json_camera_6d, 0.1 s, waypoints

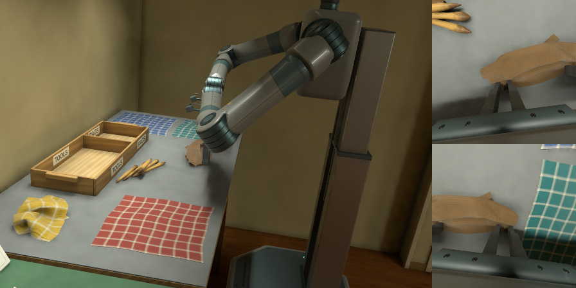R -31 0 1749, -10 94 34, 13 -32 94, 23. L -39 64 1568, -10 94 33, 14 -32 94, 23. Base. Camera 604, 10 -94 -34
{"right": {"position": [-0.031, 0.000, 1.749], "rotation": [-0.986, -0.140, 0.093, 0.135, -0.324, 0.936], "gripper": 0.023}, "left": {"position": [-0.039, 0.064, 1.568], "rotation": [-0.985, -0.139, 0.099, 0.139, -0.320, 0.937], "gripper": 0.023}, "base": [0.000, 0.000, 0.000]}

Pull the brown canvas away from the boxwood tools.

{"right": {"position": [-0.031, 0.001, 1.748], "rotation": [-0.986, -0.136, 0.092, 0.132, -0.323, 0.937], "gripper": 0.021}, "left": {"position": [-0.039, 0.064, 1.570], "rotation": [-0.985, -0.140, 0.101, 0.141, -0.321, 0.936], "gripper": 0.021}, "base": [0.000, 0.000, 0.000]}
